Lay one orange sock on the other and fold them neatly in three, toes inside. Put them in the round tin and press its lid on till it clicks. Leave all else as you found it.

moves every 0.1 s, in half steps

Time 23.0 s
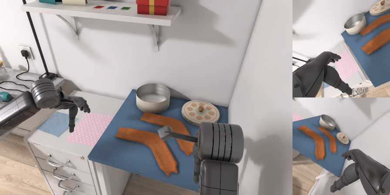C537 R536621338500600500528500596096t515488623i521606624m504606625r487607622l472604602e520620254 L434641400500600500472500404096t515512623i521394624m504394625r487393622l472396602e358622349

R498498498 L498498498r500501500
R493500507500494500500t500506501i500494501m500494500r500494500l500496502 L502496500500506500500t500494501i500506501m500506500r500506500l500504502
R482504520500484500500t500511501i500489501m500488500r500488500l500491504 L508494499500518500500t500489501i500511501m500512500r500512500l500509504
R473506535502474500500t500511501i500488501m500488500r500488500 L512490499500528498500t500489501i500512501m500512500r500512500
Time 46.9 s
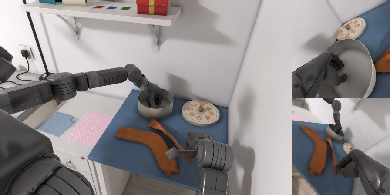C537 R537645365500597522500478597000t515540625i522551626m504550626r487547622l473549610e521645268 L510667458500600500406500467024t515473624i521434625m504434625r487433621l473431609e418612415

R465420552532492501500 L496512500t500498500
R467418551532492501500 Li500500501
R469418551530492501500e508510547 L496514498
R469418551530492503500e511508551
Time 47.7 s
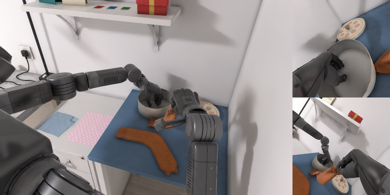C537 R524612389493580560491440579000t515540625i522551626m504550626r487547622l473549610e526646288 L510667457500600500406500467024t514473624i521434625m504434625r487433621l473431609e418612415

R467440573524498502500
R467444577522500504500
R465450580522500504500
R467454577520500502500 Lt501497500
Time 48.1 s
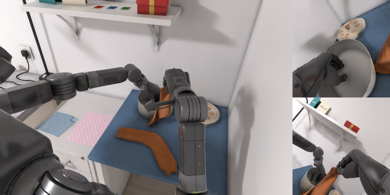C537 R518601405491569572492428569000t515540625i522551626m504550626r487547622l473549610e526646305 L510666458500600500406500467023t514473624i521434625m504434625r487433621l473431609e418612415

R471462573516500501500
R474464567514500501500 Li501500500
R479464556510500501500
R486464540506500501500
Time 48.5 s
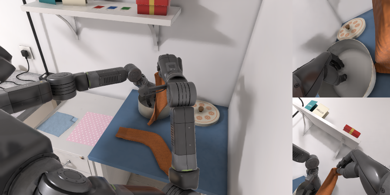C537 R513594418491563577492422563000t515540625i522551626m504550626r487547622l473549610e524645319 L510666458500600500406500467023t515472625i521434625m504434625r487433621l473431609e418611415

R492462519
R497462506 Li500499500
R498462500
R498470500
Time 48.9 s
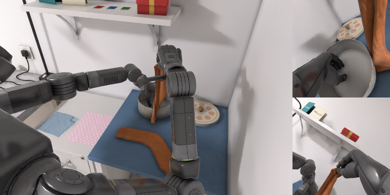C537 R513587420491563577493422562000t515540625i522551626m504550626r487547622l473549610e525640325 L510666458500600500406500467023t515472625i521434625m504434625r487433621l473431609e418611415

hold
R498492498502500500500
R498496498 Li499500500
Lt500497499m500501499
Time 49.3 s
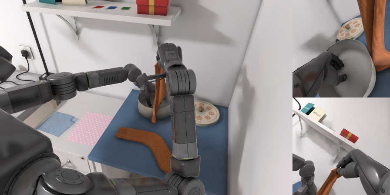C537 R513586420490562578493422562000t515540625i522551626m504550626r487547622l473549610e525639325 L510666458500600500406500467023t515472625i521434625m504434625r487433621l473431609e418611415

hold
hold
Lm500499501
Lt501496500m500499501
hold
Li501500501
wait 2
R498494498t503525490i497486494m500493496 Lt500496499
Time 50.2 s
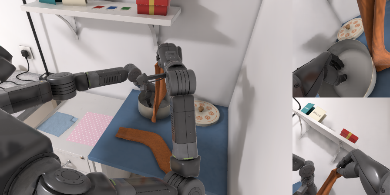C537 R513586420490562578493422562000t515540625i522551626m504550626r487547622l473549610e525639325 L510666458500600500406500467023t516473625i521435626m504434625r487433621l473432609e418611415

R498490496t504531485i497482492m501491495 Lt500495499i500499500
R498486496t504532485
R497486494
R497484494 Li500498500
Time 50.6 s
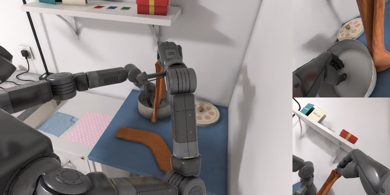C537 R513584419490562578493422562000t514540625i520551626m506550626r487547622l473549610e526638326 L510667458501600500406501467020t515470624i521435625m504434625r487433621l473432609e418612415

R499484494 Lt500499500
R499482494 Lt499500500
R499484494
R497482494 Lt499502501i500498501
